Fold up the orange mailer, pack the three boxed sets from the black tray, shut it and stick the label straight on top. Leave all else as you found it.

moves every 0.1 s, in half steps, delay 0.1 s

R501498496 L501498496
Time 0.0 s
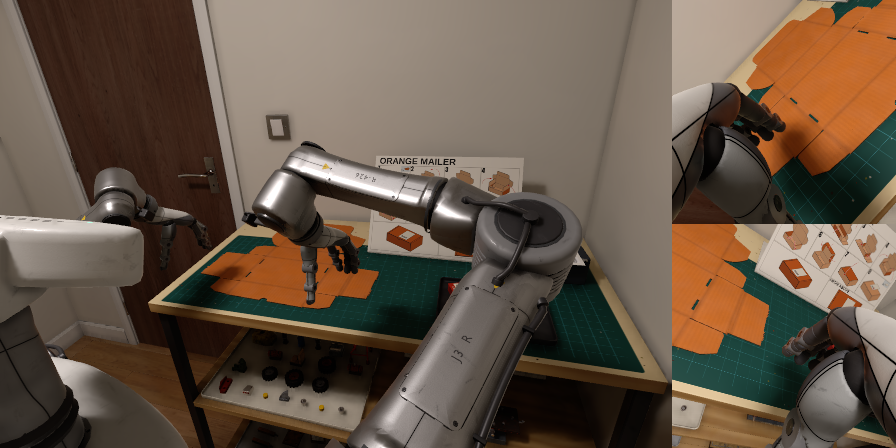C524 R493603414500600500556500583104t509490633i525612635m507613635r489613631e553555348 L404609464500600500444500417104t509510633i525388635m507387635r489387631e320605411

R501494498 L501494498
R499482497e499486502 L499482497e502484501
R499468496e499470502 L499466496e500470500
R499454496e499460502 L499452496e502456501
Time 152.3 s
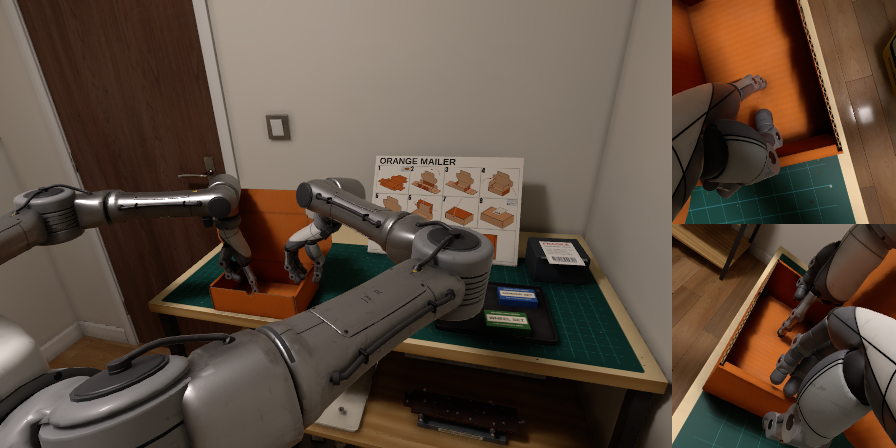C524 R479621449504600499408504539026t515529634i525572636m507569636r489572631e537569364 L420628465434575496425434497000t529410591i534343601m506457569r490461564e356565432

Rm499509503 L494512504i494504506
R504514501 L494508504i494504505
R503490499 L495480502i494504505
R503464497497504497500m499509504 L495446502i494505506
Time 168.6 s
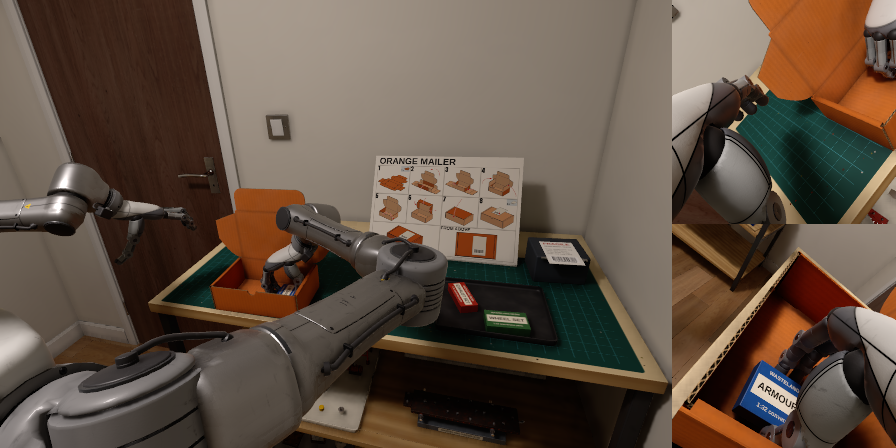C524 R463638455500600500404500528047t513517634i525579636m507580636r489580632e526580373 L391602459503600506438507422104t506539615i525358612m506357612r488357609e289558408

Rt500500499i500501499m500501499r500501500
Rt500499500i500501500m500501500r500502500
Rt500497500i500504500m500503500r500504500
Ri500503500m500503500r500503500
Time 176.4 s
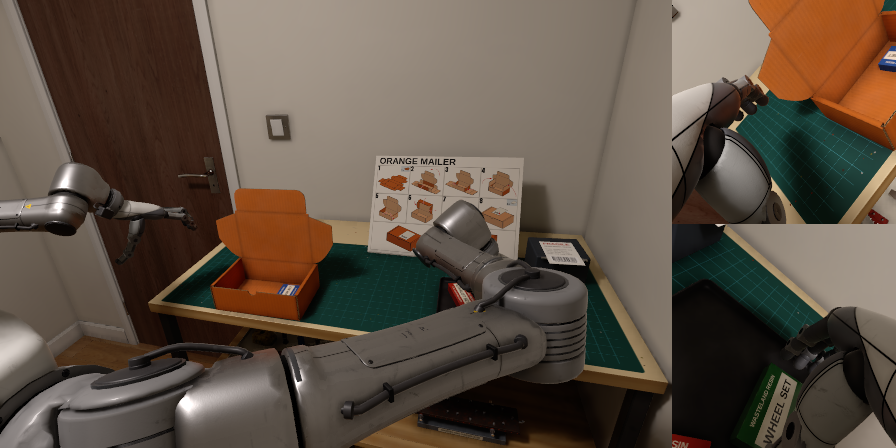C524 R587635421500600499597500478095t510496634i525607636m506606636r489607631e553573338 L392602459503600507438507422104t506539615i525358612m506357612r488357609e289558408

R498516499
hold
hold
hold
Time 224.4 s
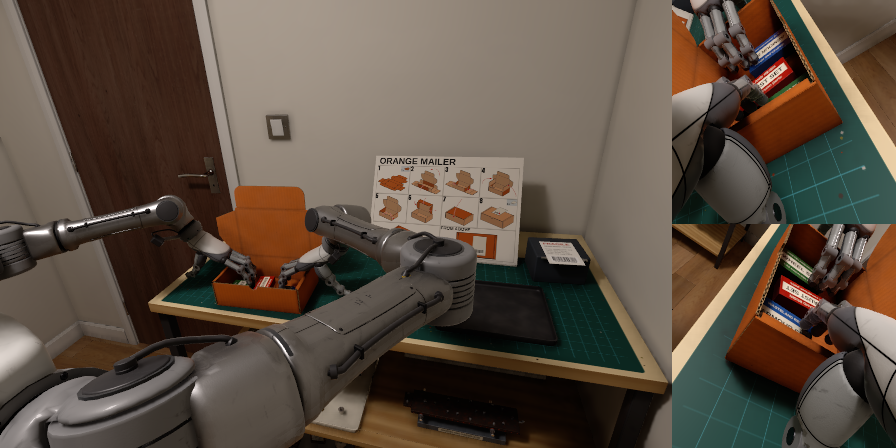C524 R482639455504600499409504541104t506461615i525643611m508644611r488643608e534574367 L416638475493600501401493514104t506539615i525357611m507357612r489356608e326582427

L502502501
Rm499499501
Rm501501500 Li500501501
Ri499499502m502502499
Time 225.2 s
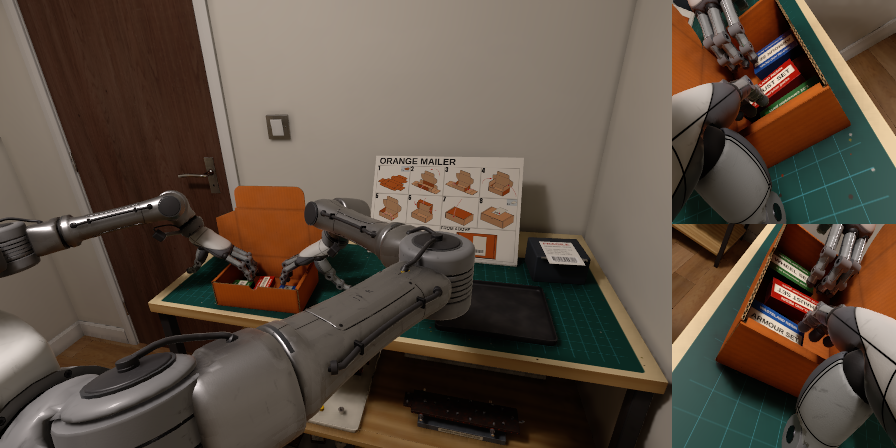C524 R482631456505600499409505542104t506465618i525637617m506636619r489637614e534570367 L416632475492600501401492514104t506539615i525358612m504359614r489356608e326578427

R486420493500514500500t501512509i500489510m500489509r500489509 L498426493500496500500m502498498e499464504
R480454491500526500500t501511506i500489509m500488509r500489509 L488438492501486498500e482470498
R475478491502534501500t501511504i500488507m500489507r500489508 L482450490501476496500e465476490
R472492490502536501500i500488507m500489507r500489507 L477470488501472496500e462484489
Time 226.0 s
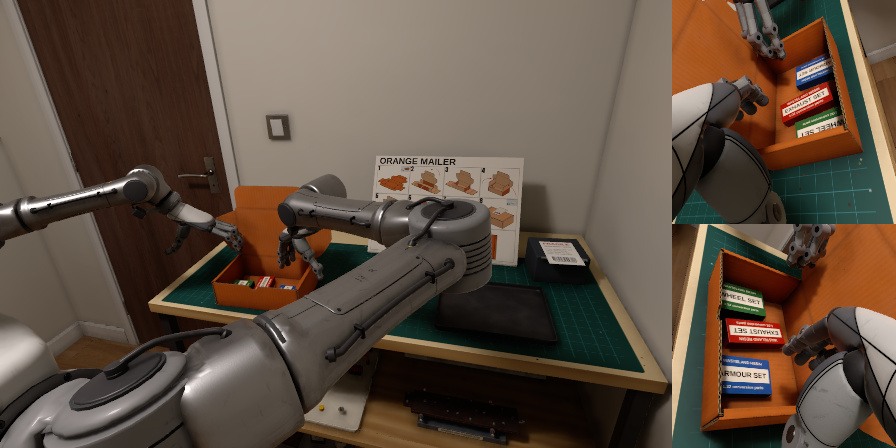C524 R473619453503600498436504577104t508484630i525609635m506608635r489610631e538559363 L409615471496600502402496483104t506539615i525358612m506357612r489356608e311569423

R472494488504536501500t501511503i500491500m500490500r500490500 L477482488502470494500
R474494489502536501500t502512502i500491500m500490501r500489500 L477482486502472494500
R474494491501536503500t502510501i500490500m500489501r500489500 L477482486501472496500
R474494491501536503500t501508500i500489500m500489500r500489500 L475482487501472496500
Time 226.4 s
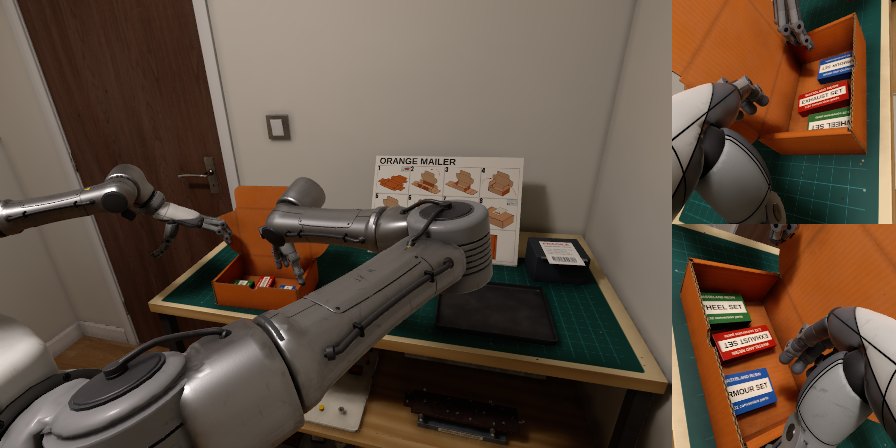C524 R467618452502600498459502591081t510498634i525597636m506595636r489596631e537560364 L405611469499600503408500462104t506539615i525358612m506357612r489356608e303567418

R474496491502536501500t501509500i500489500m500489500r500489500 L475484487501472496500
R474494491502536501500t502510500i500490500m500489500r500489500 L477484486502472494500
R474492491502536501500t502510500i500489500m500489500r500489500e479504522 L477482486502472494500e486502491
R476494490502536501500t502511500i500489500m500488500r500489500e479504524 L476482485501472496500e479496486
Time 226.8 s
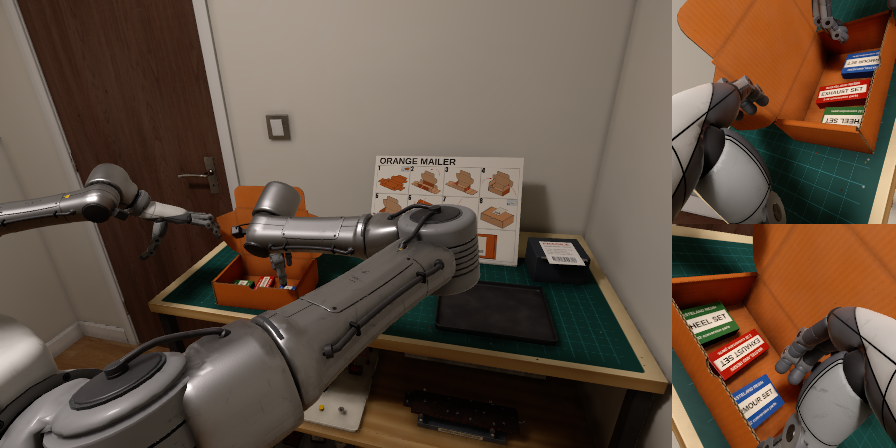C524 R461617450501600499485501599057t512510634i525583636m506581636r489582631e534562368 L399608467502600504418504443104t506539615i525358612m506357612r489356608e297566414

R475494491502534501500t502511500i500489500m500489500r500489500e474504527 L476482485503470497500e479492486
R476496490502534501500t502511500i500489500m500494500r500489500 L477484488503470497500
R474492491502536501500t502511500i500494499m500494499r500495500 L479482488502472494500
R474494491500536500500t502511500i500495499r500496500 L477482486501472496500
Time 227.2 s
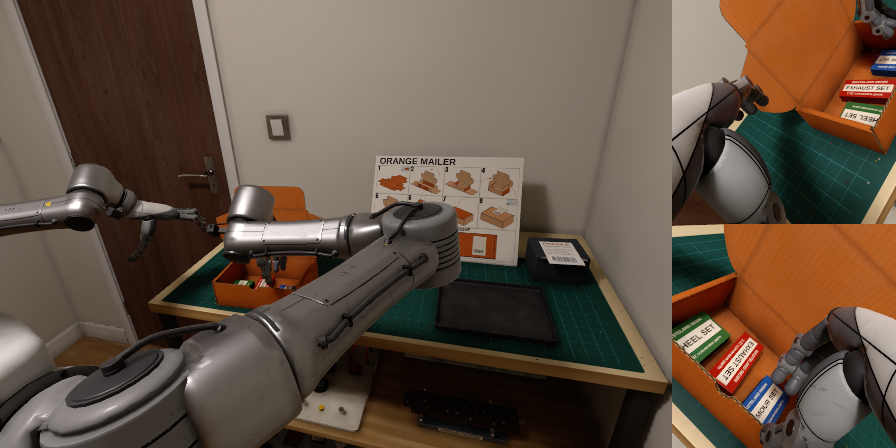C524 R456616449500600500511500599032t514523634i525570636m506570636r489570631e529563373 L394604465505600506433508427104t506539615i525358612m506357612r489356608e292565410

R479494493501530498500t502511500i500497500 L479484486501476496500
R489496494501516498500t500506498i500494499m500497499
Rt500499500i500501500m500500501 L499496496500496500500
R503498497500500500500t500500501i500501500
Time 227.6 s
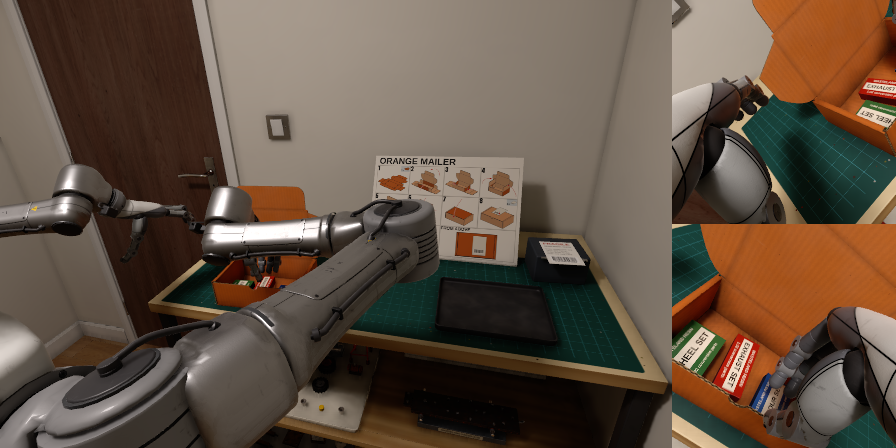C524 R453615448501600501525499597018t516532633i525566635m506567635r489568631e524563377 L391602463506600507441509419104t506539615i525358612m506357612r489356608e290564409

Rt500505500i500498500m500499500
Rt500500501i500501501m500500499 L505500498501506503500t500499500i500502503m500503503r500504503
R499500496t500502500i500500501 L517506500505518504500t500496503i500506506m500506506r500507507
R501502496i500502500m500501500 L531510502509530505500t501492506i500509509m500509509r500510509
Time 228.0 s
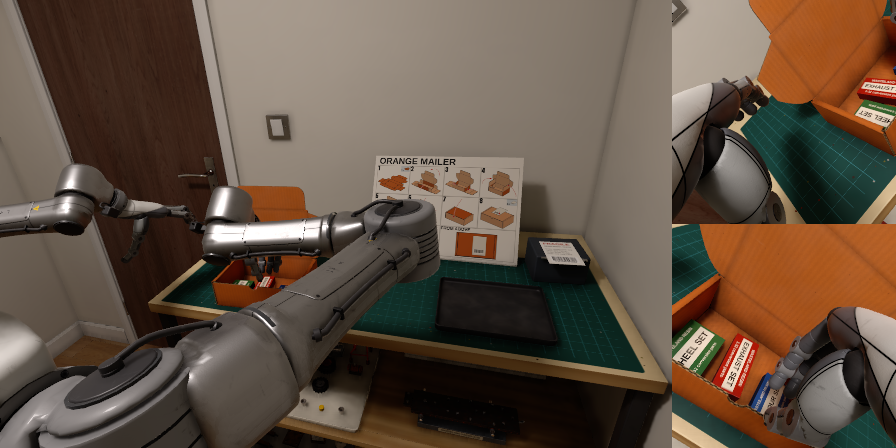C524 R453615448501600501525499597019t515532634i525567636m506567635r489568631e524563377 L393603464505600508437509423104t506538615i525360615m506360615r489360611e291565410

R503504499 L535512504509534505500t501491509i500511509m500511509r500511510
R503504499 L535514504509534505500t501488508i500511509m500511509r500511509
R501502496 L534514501509534505500t501489506i500512508m500511508r500511509
R499502496 L534512501509534505500t501489505i500511508m500511508r500511508
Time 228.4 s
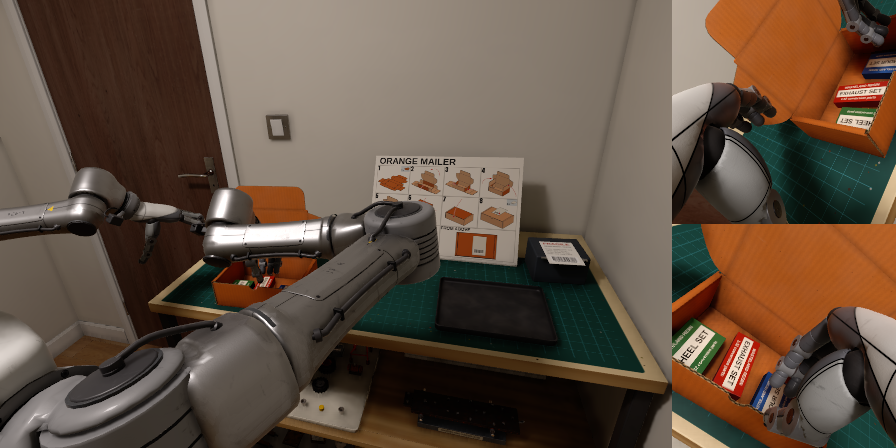C524 R453616448501600501525499597018t516533634i525568635m506568635r489568631e524564376 L400606465503599514419510442104t507526625i525374626m506373626r489373623e295567413

R501502496 L533510503509532505500t501493503i500512507m500512507r500512507
R501502496 L535512504509532505500i500511507m500512507r500512505
R503502497 L534512501509534505500t500498500i500511505m500512504r500512503
R501502496 L534512501509534505500t500497501i500511502m500511502r500511502
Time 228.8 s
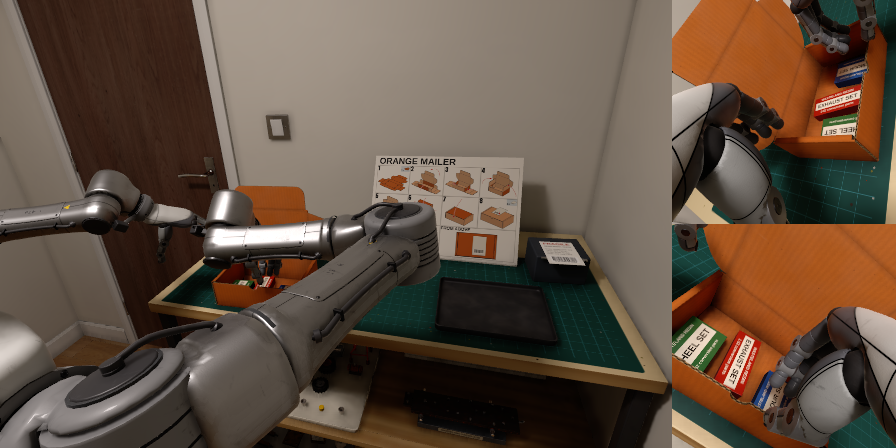C524 R453617448501600501525499597018t516533634i525568635m506568635r489568631e524565376 L407609466503598519407510465104t508518629i525387634m506388635r489388631e300568416

R501502496 L533512503509534505500t501493504i500511501m500511500r500510501
R501502496 L533512503509532505500t501491505i500509500m500511500r500510500
R501502496 L533512503509532505500t501489503i500509500m500511500r500510500
R501502496 L533512503509534505500t502489502i500510500m500511500r500510500
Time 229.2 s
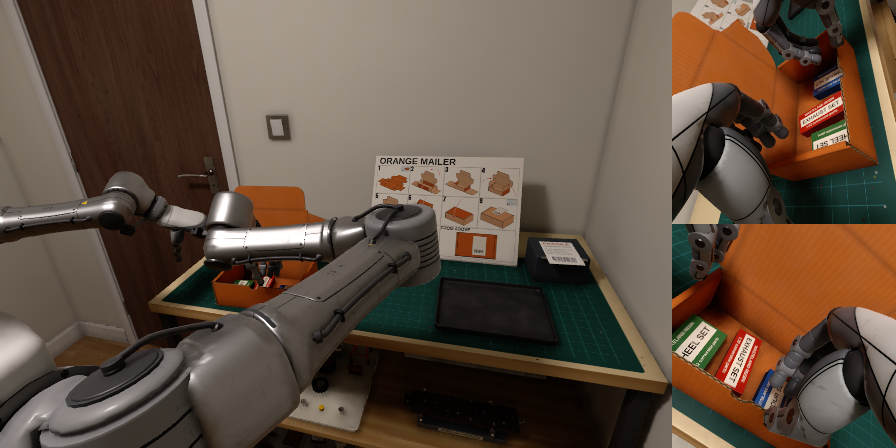C524 R453618448501600501525499597018t516533634i525568635m506568635r489568631e525565376 L414612468504597525401507489092t509509633i525400635m506402635r489401631e306568420

R501502498 L532512505508534507500t502490500i500511500m500511500r500511500e538498519
R501502498 L532512505508534507500t501492500i500511500m500511500r500511500e543498521
R501502496 L533512503509532505500t501492500i500511500m500511500r500511500e540502518
R501502496 L527510501507528505500t501491500i500511500m500511500r500511500
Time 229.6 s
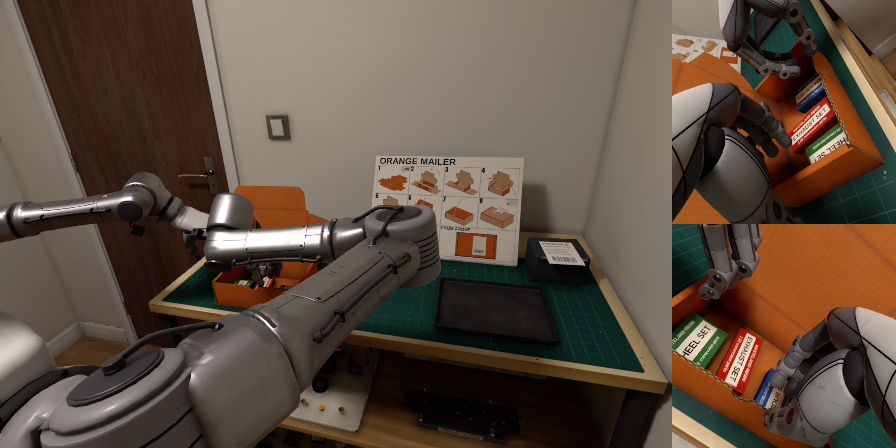C524 R454619448501600501525499597018t516533634i525568635m506567635r489568631e525566376 L421616469507595529401502515066t511497634i525414635m506415635r489414631e314568424

L515504499t502489500i500511500m500511500r500511500
Lt502489500i500511500m500506500r500505500
Lt502489500i500505500m500505500r500505500
Lt502489500i500504500m500503500r500504500
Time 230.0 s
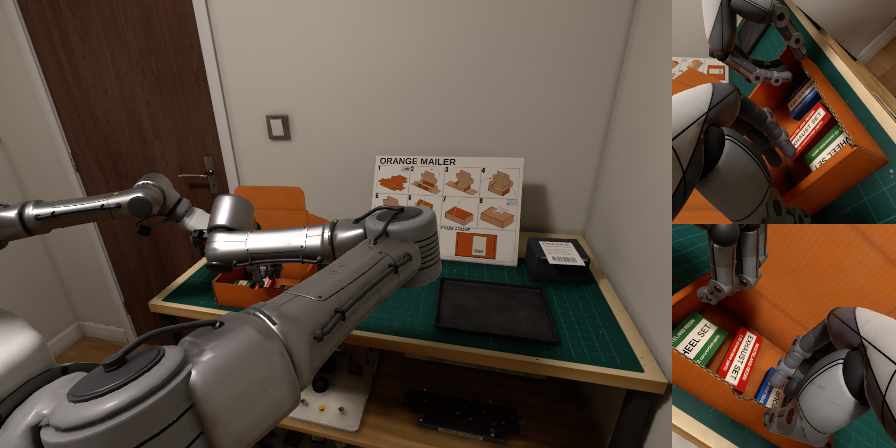C524 R453619448501600501525499597018t516533634i525568635m506567635r489568631e525566376 L423616470507595530402501521042t513484634i525427636m506425635r489424632e316568425

Lt502489500
L501498498t501496500m501500500
R503498497 L503498499t500496499i500504499m500503499
Lt500499500i500501500m500501500
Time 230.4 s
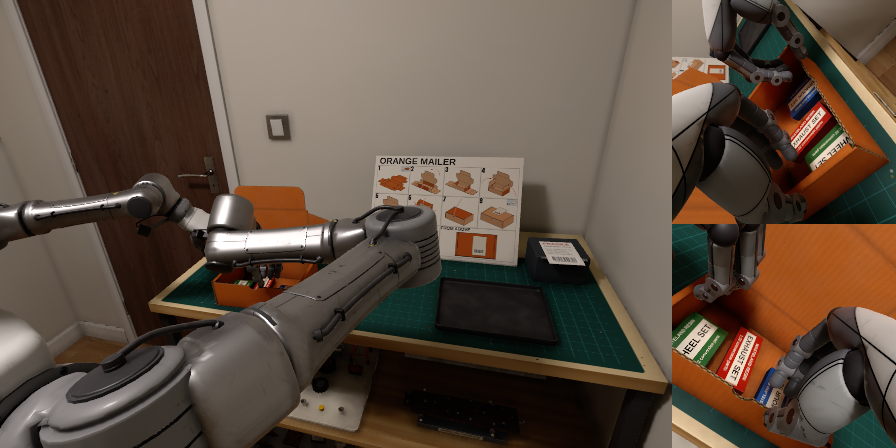C524 R454619447501600501525499597018t516533634i525568635m506567635r489568631e525565376 L423616470508595530402501521031t514476634i525429635m507428635r489428631e316568425

Lt501496500i500499500
hold
Lt500499500i500500499
R501500498 Li501500500
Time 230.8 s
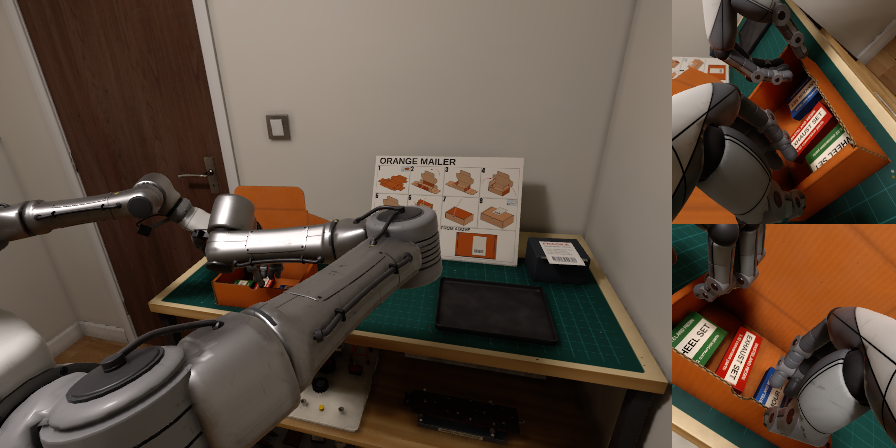C524 R454619447500600501525499597018t516533634i525568635m506567635r489568631e525565376 L423616470507595530402501521028t515472634i525428635m506429635r489428631e316568425

R501508498 L501512498i500499500
R501520498 L501528498t500494499i500502500m500501500
R501528498 L501538498t501487497i499507498m500503499
R501528498 L501540498t501483496i499509498m500504499
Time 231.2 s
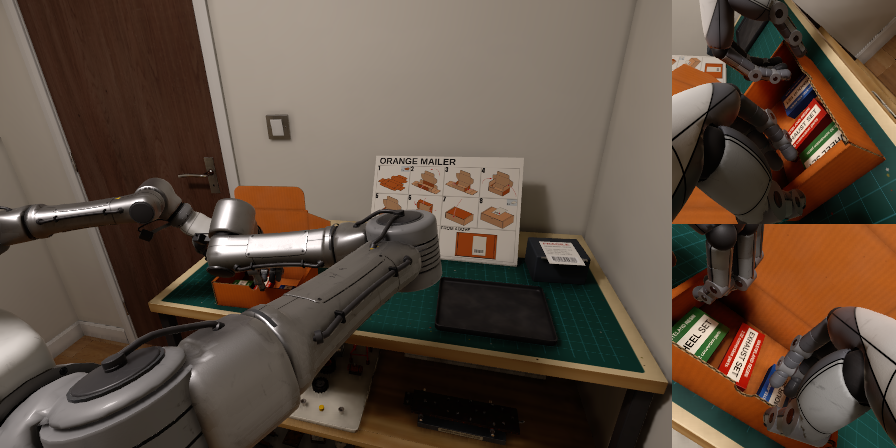C524 R454623448501600501525499597018t516533634i525568635m506567635r489568631e525568376 L423622470507595530402501521022t516468633i525431635m506430635r489428631e317571425

R501528496 L499540496t499503501i500497500m500498500
R501526496e497514501 L499538496i500494502m500497501
R501518498 L501524496
L501510498i500498501
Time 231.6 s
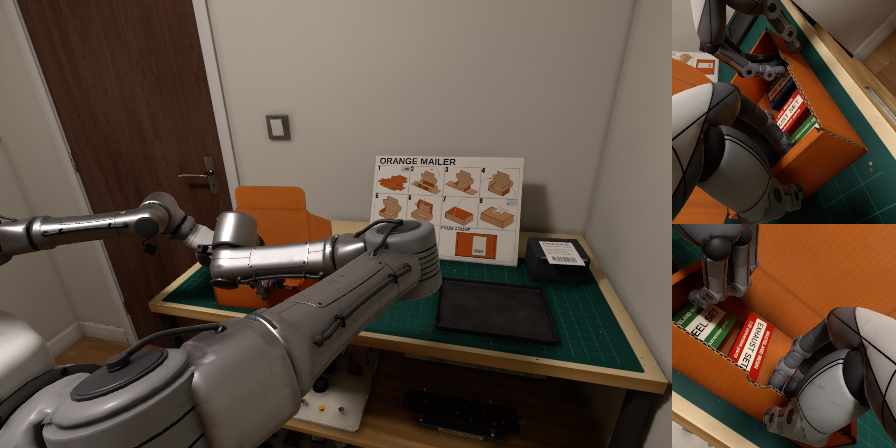C524 R454629447501600501525499597018t516533634i525568635m506567635r489568631e525571376 L423629470507595530402501521025t515470634i524429635m506428635r489428631e317576424

hold
hold
Rt500502500r500499500 Lt500499500i500502500m500501500r500501500
Rt501505500i500497500m500496500r500496500 Lt501496500i500505500m500504500r500505500
Rt501505500i500496500r500495500 Li500506500m500505500
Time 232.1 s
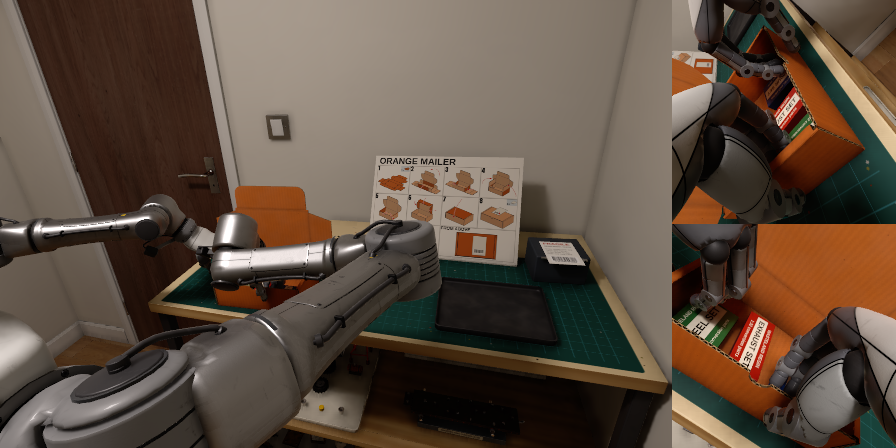C524 R454629447501600501525499597017t516534634i525568635m506567635r489568631e525571376 L423630470507595530402501521025t515470634i525429636m506429635r489428631e317576424

Rt501505500m500496500r500495500 Lt501496500i500506500m500505500r500505500
Rt501505500i500496500m500496500r500495500 Lt500497501i500506500m500505500r500505500
Rt500500499i500496500m500496500r500495500 Lt500497501i500506500m500505500r500505500
Rt500499499i500496500m500496500r500495500 Lt501496500i500504500m500505500r500506500
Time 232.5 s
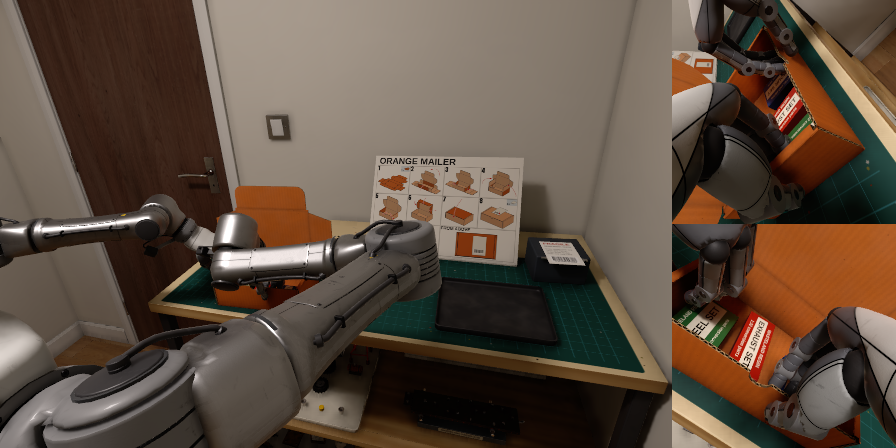C524 R454629447500600501525499597007t517539635i525563635m506562635r489561631e525571376 L423630470508595530402501521014t516466634i525436636m506435635r489435632e317576424

Rt500498500i500496500m500495500r500495500 Lt501494500i500500499m500505500r500506500
Ri500496500m500495500 Lt501494500m500505500r500506500
Rt500499500i500496500m500496500 Lt500498499i500503499m500501499r500502499
Rt500501500i500499500m500500499 Lt501490496i499508498m500502498r500504498
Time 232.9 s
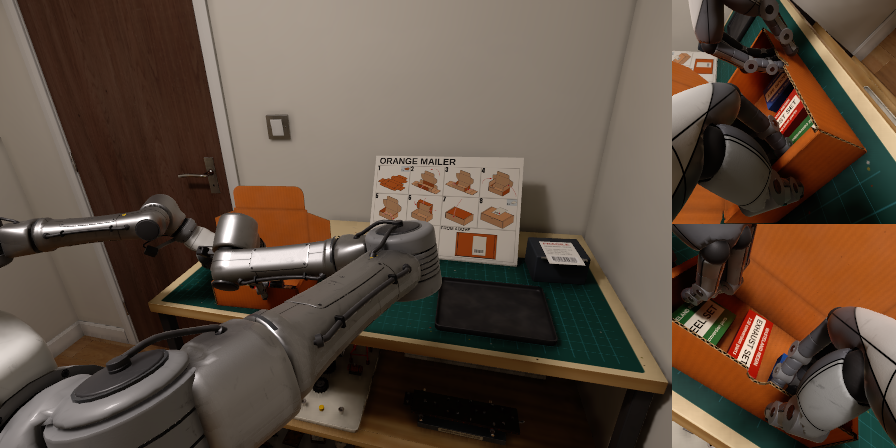C524 R454628448500600501525499597004t516538634i525558635m506557635r489557632e525571376 L423629470508595530402501521008t516463635i525438635m506439636r489439633e317576424

Rt501507498i499498499m500499499r500498499 Lt502483493i499511497m500504497r500505498
Rt501514496i499495497m500497498r500497499 Lt502479492i498511496m500506497r500504498
Rt502520493i498491496m500494498 Lt502480493
Rt502519493 Lt502481493r500504498
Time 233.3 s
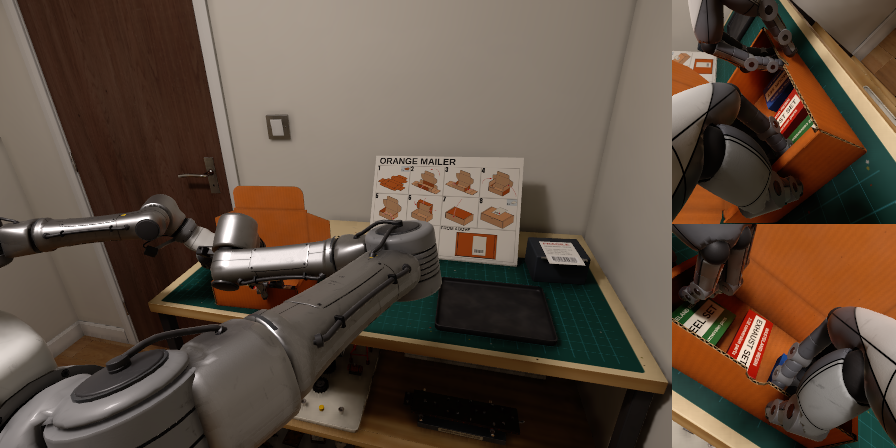C524 R454629447501600501525499597000t517541634i524556634m507556635r489556632e525571376 L423630470507595530402501521005t517461634i524441635m507440635r489440631e317576424

Rt501518494r500496498 Lt502481493
Rt501518493 Lt502481493r500503499
R501498498499502502500t501518493 Lt502481493
R503488503492502504500t501518493 L504488501494500504500t502481493
R506474508485500507500t501518493 L506478508485500507500t501481493m500504498
R508466513480500510500t501518493m499494497 L508470513480500510500t501481493
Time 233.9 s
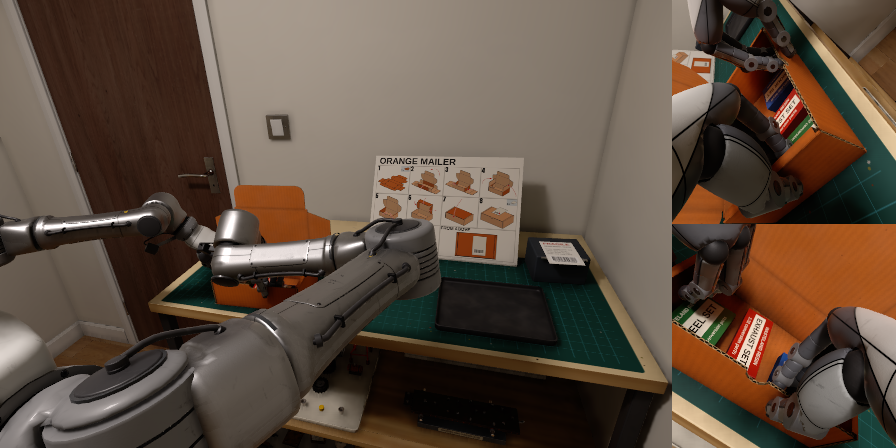C524 R454626448498600495525505597000t517541634i524555634m507556635r489556631e524569376 L424628471505597525402500521005t517461634i524441635m507440635r489439632e320574426

R510468514480500510500t501517493 L508470513480500510500t501481493
R510470514480500510500t501517493 L509472512482500509500t501481493r500504498
R508472513482500509500t501517493 L507476511482500509500t501481493e546480514
R507476511487502506500t501517493 L505480510485500507500t501481493
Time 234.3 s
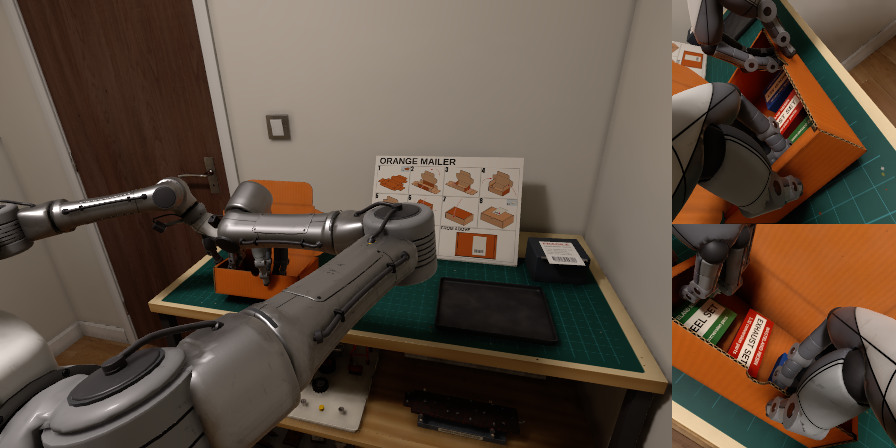C524 R456621451491597480523522595000t517541634i524555634m506556635r489556631e523564377 L425623473499599510403496522005t517461634i524441635m507440635r489439631e328570429

R505480510490502505500t501517494 L506484508489500507500t501481493r500503499
R506484508490500505500t501517494i499493497 L504484506490498505500t501481493
R506484508490500505500t501518493 L504484506490498505500t501481493
R506484508490500505500t501518493 L504488506492500506500t501481493
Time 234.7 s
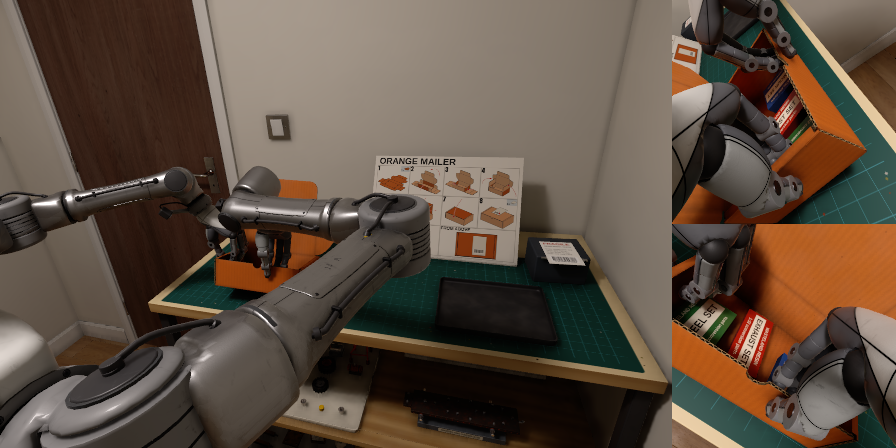C524 R457617453487595472522530593000t517541634i524555634m506555635r489556631e521562379 L426620475495600502403494522005t517461634i524441635m507440635r489439632e334567430

R504486508492500504500t501518493 L504488506492500506500t501481493
R503490503495502502500t500518493 L505490504t501481493
Rt500518493 Lt501481493
Rt500517494 Lt501481493r500504498
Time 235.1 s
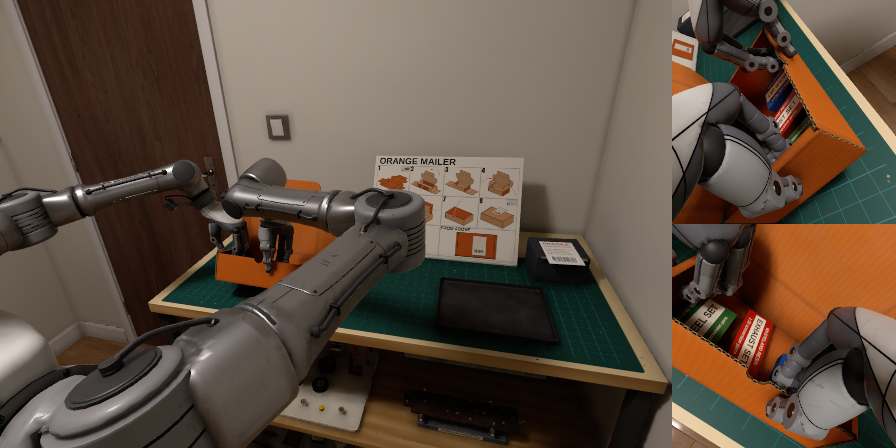C524 R457615454484593468522535591000t517541634i524555634m506555635r489556631e520561380 L426619476492600498403493522005t517461634i524441635m507440635r489439632e338566431

Rt500517494 Lt501481493
Rt500518494 L499498497500500500500t501481493
Rt500518494 Lt501481493
R502496501497500501500t500518493 L502496501497500501500t501481493
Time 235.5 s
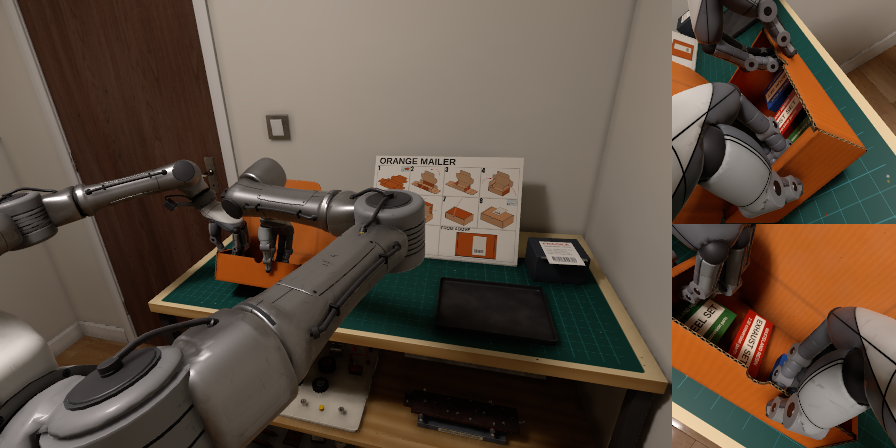C524 R457615454485594468522535591000t517541634i524555634m506555635r488556631e520561380 L426619476492600498403493523005t517461634i524441635m507440635r489439631e339567431

R506488508492500504500t500517493 L504490506492500504500t501481493r500503499
R508482513488500504500t500517493 L507486511487498506500t501481493
R509482516485500505500t500517493e473488518 L508484513487498508500t501481493
R506484513487500506500t500517494e476488515 L507486509489500507500t501481493
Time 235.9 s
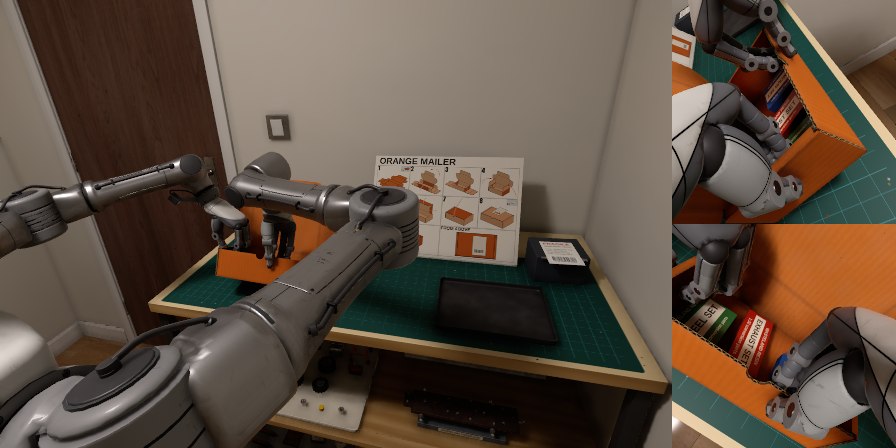C524 R459613457482590461520543588000t517541634i524555634m506555635r489555631e517559382 L427617478488599489403491523005t517461634i524441635m507440635r489439631e347565432

Rt500517494 L504490501t501481493r500504498
Rt500517494 Lt501481493
R499496496t500517493r500497499 L499496496500500500500t501481493
Rt500517493 L499496497t501481493m499504499r500503499
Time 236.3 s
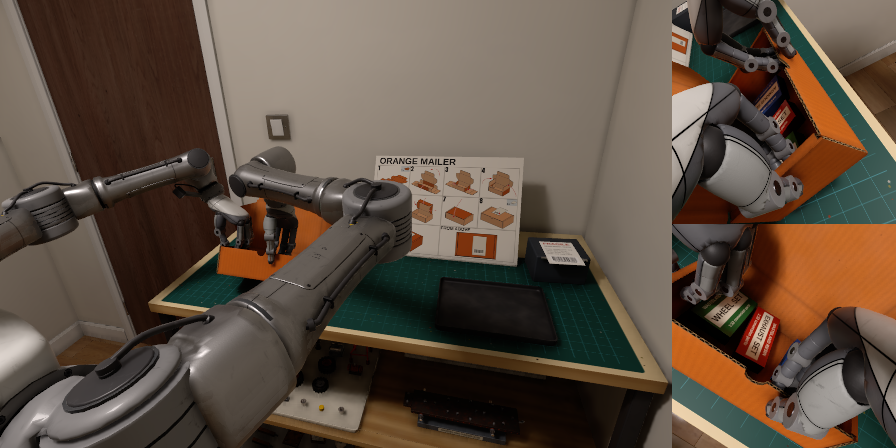C524 R459612458480589458520546587000t517541634i524555634m506555635r488555631e516558382 L428616479487598487403490523005t517461634i524441635m507440635r489439631e350565432

Rt499517493m500494496 Lt500481493
R499502496503502499500t499517493 L498500495504500499500t500481493
R496510486510502495500t499517494i499494498 L494508487512498496500t500481493
R491518476518500491500t499517494m499494497 L490514480518498491500t500481493
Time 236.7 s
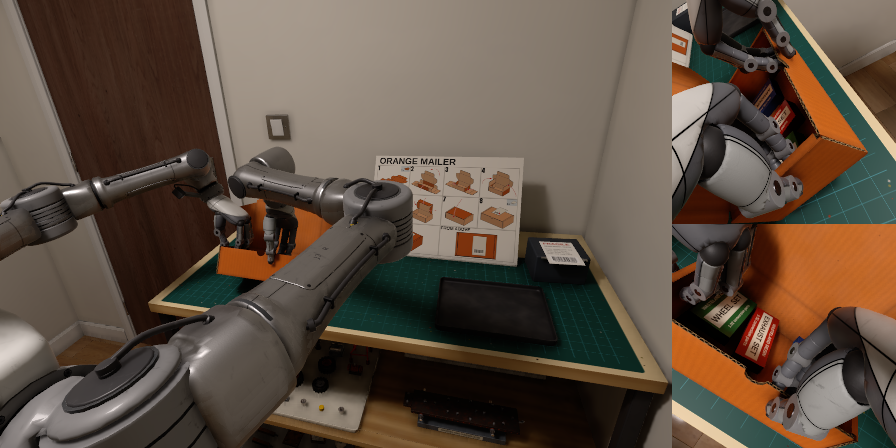C524 R459613457481590461521543588000t517541633i524555634m507555634r488555631e517558381 L428617478488599490403491523005t517461634i524441635m506439635r489439631e346565432

R488520473520500490500t499517494 L487514476520500490500t500482493
R490520475520500490500t499517493 L489516477520500490500t500481493e446508492
R491524478518500491500t499517494 L490518480520500490500t500482493
R491526478518500491500t499517494 L490520480518500489500t500482493
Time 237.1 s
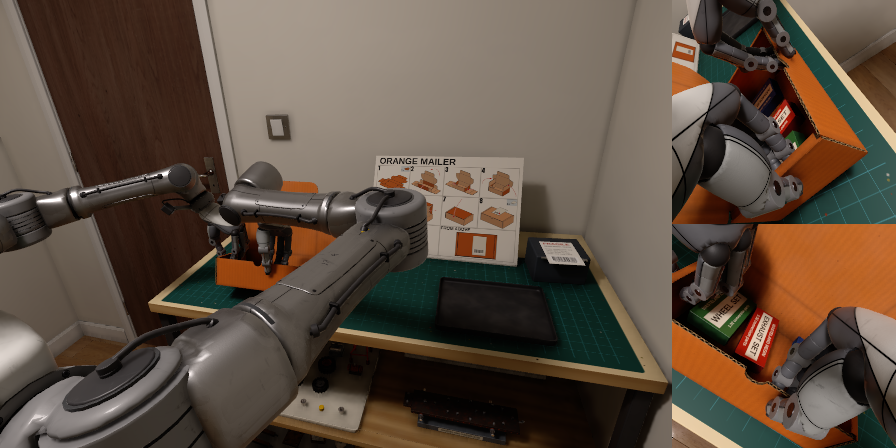C524 R456618453488596475523527593000t517541634i524556635m506555634r488555631e522561378 L426621475495600505403494522005t517461634i524441635m506439635r489439631e333567430

R493526478520500492500t499517494 L490520480518500489500t500482493
R493524478520502490500t499517493 L491522482520498492500t500482493
R493526478520502490500t499517493 L491522482520498492500t500482493
R492528480518500491500t499517493i499493497 L491522482520500490500t500482493
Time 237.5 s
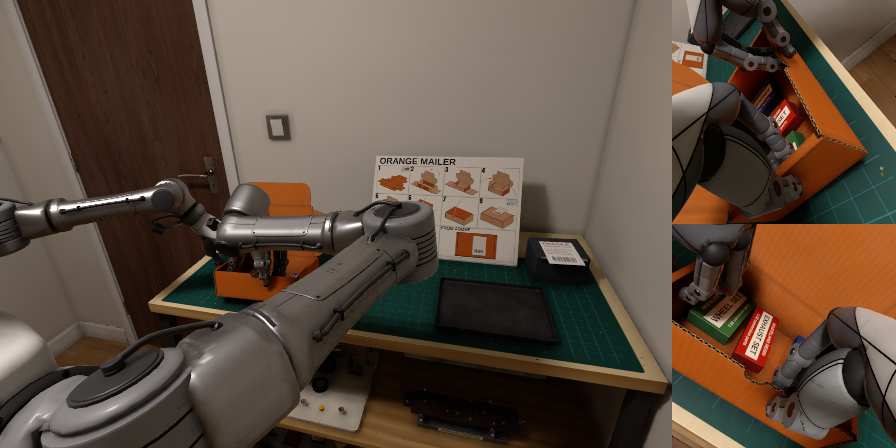C524 R455624449495599490525511596000t517541634i524556635m506556635r488555631e524565377 L424625472502598519402498521005t517461634i524441635m506440635r489439631e323570427

R493528483518500491500t499517494r501496498 L493526485520500490500t500482493
R494524487515500493500t498517494 L494524487515500493500t500482494
R497512490510500495500t498517494 L496514492508500496500t500482493
Rt498517494r500497499 Lt499482493
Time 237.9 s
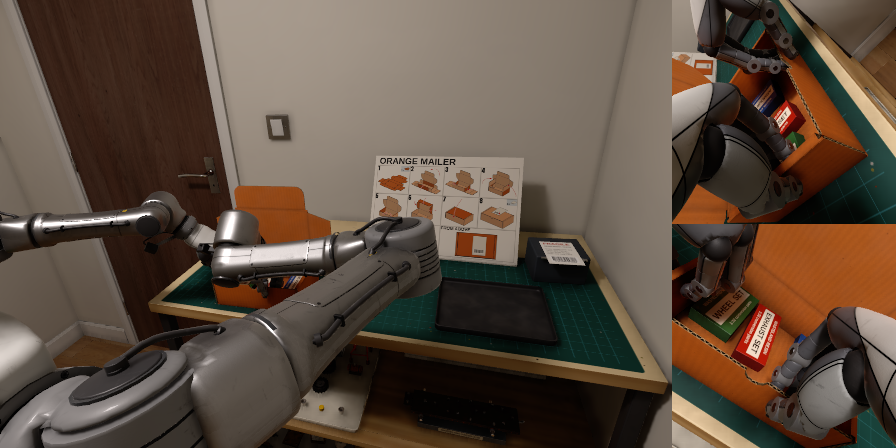C524 R454628447500600501525499597000t517541634i525555634m506555635r489555631e525570376 L424628470508595530402501522005t517461634i524441635m506440635r489439631e317573425

R501502498t498517493 Lt499482493
Rt498517493 Lt499482493
Rt499510496i499496498m500496498r500498499 Lt499489497i499506498m500502499r500502499
R501498498t500502500i500499500m500499500r500499500 L499506497t500498500i500501500m500501500r500501500
Rt500499500i500501500m500501500r500501500 Lt500501500i500499500m500499500r500499500
Ri500501500
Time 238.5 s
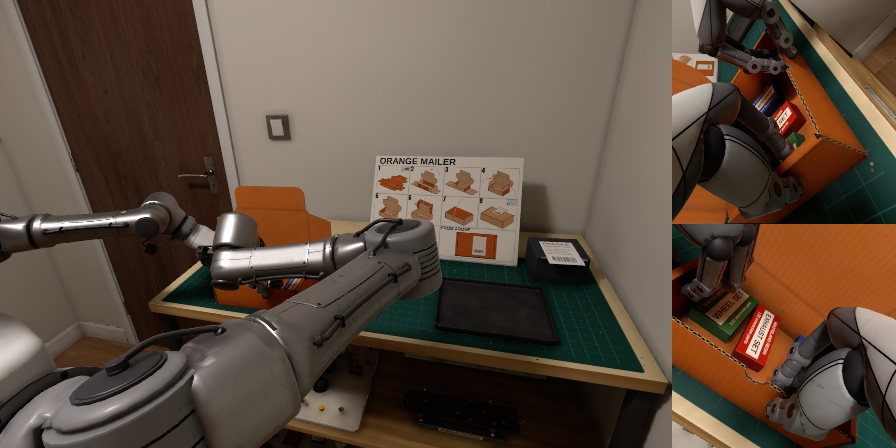C524 R454628447500600501525499597000t517540634i525556635m506556635r489555632e525570376 L424628470508595530402501522007t516463634i524440635m506439635r489438631e317574425

Ri500501500m500501500r500502500 Lt500500499i500499500m500499500r500499500
Rt500499500i500501500m500501500 Lt500501500i500499500m500499500r500499500
Rt499496500i500505500m500505500r500504500 L499498497t499504500i500496500m500496500r500495500
Rt499491500i500510500m500510500r500509499 Lt499506500i500491499m500491499r500493499
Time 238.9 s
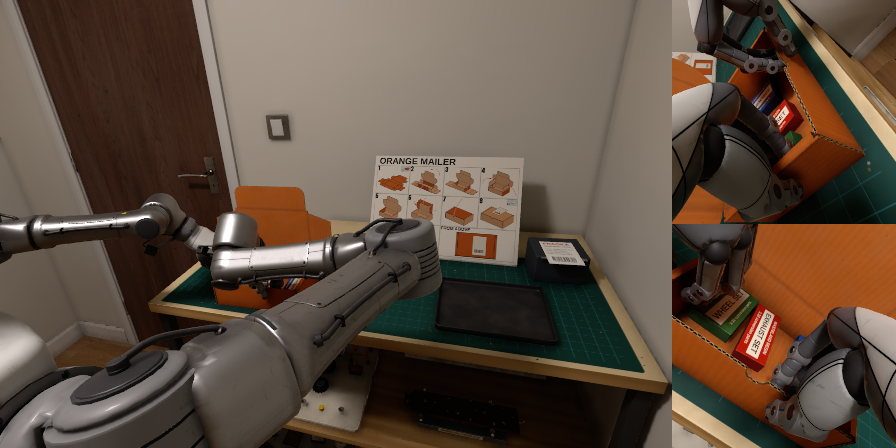C524 R454628447500600501525499597004t517538634i525558635m506558635r489558632e525570376 L423629470507595530402501521011t516464634i524438635m506437635r489436631e317574425

Ri500511500m500511500r500512500 Li500490500m500492500r500493500
Rt499496501i500508501r500510500 Lt500502500i500494500m500496500r500496500
Li500499501
Rt500501500m500502500
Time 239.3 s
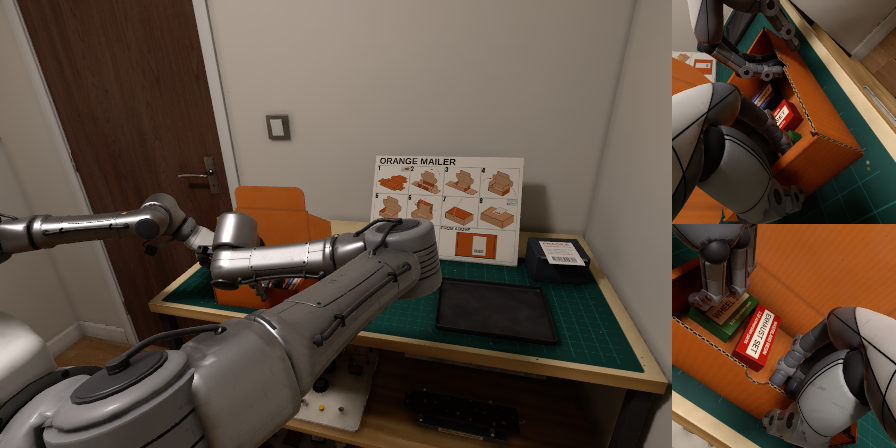C524 R454628447500600501525499597022t515531635i525569635m506569635r489570631e525570376 L423629470507595530402501521023t515469634i524430635m506430635r489430631e317574425

hold
hold
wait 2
R501482498e499482502 L501472498
R501468498e499478502 L499444497
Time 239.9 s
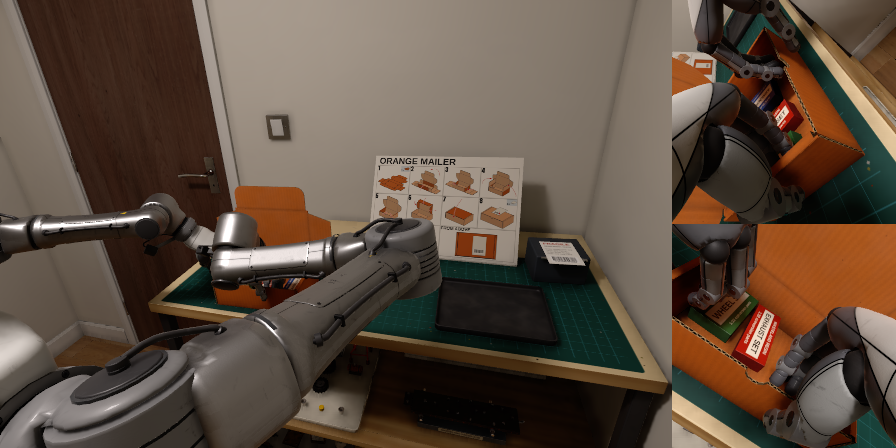C524 R454627447500600500525499597022t515532634i525569636m506570635r489570631e525569376 L423627470507595530402501521022t515468634i524431636m506430635r489430631e317573425

R499460497e499478502 L493430491
R499462496e500478500 L484428484e485462495
R501460496 L465432473499494497500e463460485
R506454496 L450432468497488497500
